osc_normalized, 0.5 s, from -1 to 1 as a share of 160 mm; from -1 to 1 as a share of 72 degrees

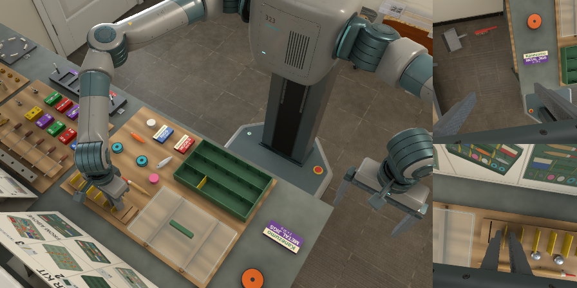R 752 -187 43, 0 -1 -100, 1 -100 1, 17. L 494 422 258, 0 0 -100, 0 -100 0, 128. Base. Camera 975 352 1053, -46 -34 -82, -57 82 -1

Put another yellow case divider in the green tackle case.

[0.004, -0.007, 0.001, 0.005, -0.002, -0.006, 1.00, 0.000, 0.000, 0.000, 0.000, 0.000, 0.000, -1.00, 0.000, 0.000, 0.000]
